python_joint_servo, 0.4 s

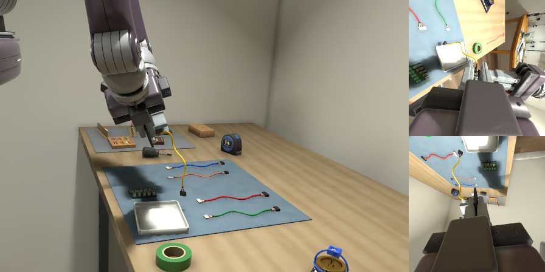R joints 8 22 51 97 92 44 -13, 422 -84 193, 25 67 -70, -94 1 -34, 8. L joints -12 33 44 89 106 45 -97, 455 -50 190, 22 -74 -63, -25 -67 70, 17. Torso joints 827. Camera 377 -860 387, 20 95 -25, 98 -19 7
right.servo_j([0.142, 0.376, 0.886, 1.685, 1.599, 0.769, -0.219])
right.gripper.move(0.008)
left.servo_j([-0.210, 0.568, 0.762, 1.551, 1.853, 0.784, -1.692])
left.gripper.move(0.017)
torso.move(0.827)

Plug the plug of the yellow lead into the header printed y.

right.servo_j([0.146, 0.365, 0.905, 1.670, 1.588, 0.772, -0.296])
right.gripper.move(0.000)
left.servo_j([-0.158, 0.505, 0.715, 1.657, 1.804, 0.792, -1.462])
